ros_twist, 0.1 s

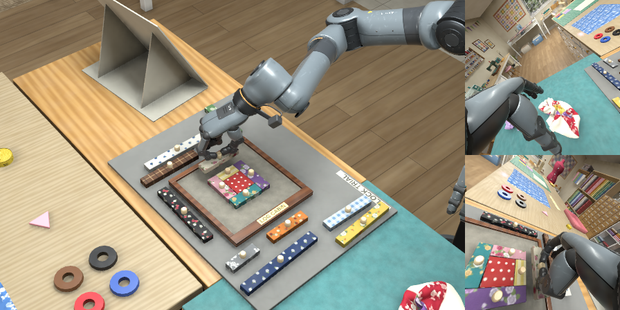R 510 -564 62, 5 -5 -100, 73 -68 6, 1, tips 17 33 107, 25 56 108, 6 45 64, -13 42 57. L 505 -29 287, 0 0 -100, -100 0 0, 96, tips 17 13 122, 29 -106 123, 6 -107 125, -18 -107 121. Camera 1352 81 1114, -58 -41 -70, -58 81 0

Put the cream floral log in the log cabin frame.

right_twist: {linear: {x: -0.001, y: 0.003, z: -0.061}, angular: {x: 0.00, y: 0.00, z: 0.00}}
right_gripper: {position: 0.000}
right_thumb: {thumb_x: 0.000, thumb_y: 0.000, thumb_z: 0.000}
right_index: {index_x: 0.000, index_y: 0.000, index_z: 0.000}
right_middle: {middle_x: 0.000, middle_y: 0.000, middle_z: 0.000}
right_ring: {ring_x: 0.000, ring_y: 0.000, ring_z: 0.000}
left_twist: {linear: {x: 0.000, y: 0.000, z: 0.000}, angular: {x: 0.00, y: 0.00, z: 0.00}}
left_gripper: {position: 0.096}
left_thumb: {thumb_x: 0.000, thumb_y: 0.000, thumb_z: 0.000}
left_index: {index_x: 0.000, index_y: 0.000, index_z: 0.000}
left_middle: {middle_x: 0.000, middle_y: 0.000, middle_z: 0.000}
left_ring: {ring_x: 0.000, ring_y: 0.000, ring_z: 0.000}
